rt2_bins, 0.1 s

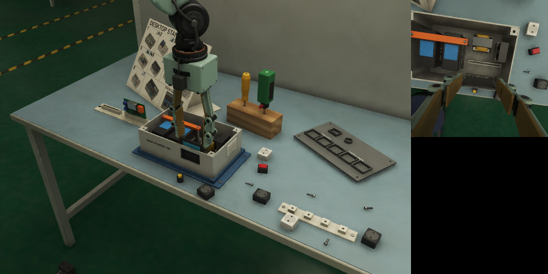R 684 -542 136, 0 0 -100, 0 -100 0, 85. Base. Camera -66 -1096 759, 68 47 -56, 55 -83 -2

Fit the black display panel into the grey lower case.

0 128 128 126 128 128 128 140 128 128 128
